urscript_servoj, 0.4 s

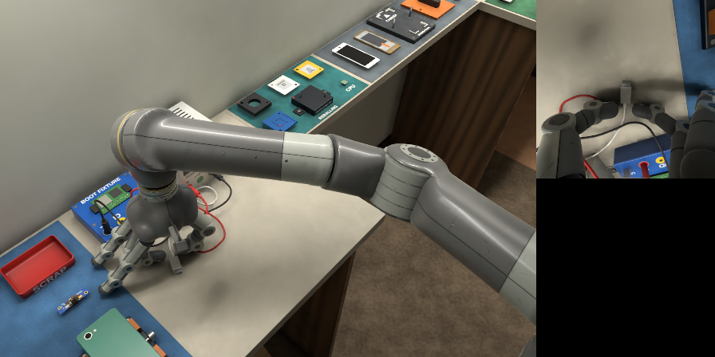R joints 27 103 109 79 122 -131 -148, 706 123 5, 1 3 -100, 45 89 3, 20, tips 0 -23 158, 30 121 160, 0 20 160, -30 122 159. Torso joints 674. Camera 251 394 754, 43 -52 -74, -77 -64 0
servoj([0.4709, 1.7982, 1.9092, 1.3722, 2.1217, -2.2918, -2.5899])
rq_move(222)
set_thumb([0.000, -0.023, 0.158])
set_index([0.030, 0.121, 0.160])
set_middle([0.000, 0.020, 0.160])
set_ring([-0.030, 0.122, 0.159])
set_torso([0.674])

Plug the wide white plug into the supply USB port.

servoj([0.4721, 1.7998, 1.9089, 1.3749, 2.1181, -2.2898, -2.5896])
rq_move(239)
set_thumb([0.000, -0.018, 0.158])
set_index([0.030, 0.125, 0.156])
set_middle([0.000, 0.015, 0.160])
set_ring([-0.030, 0.124, 0.157])
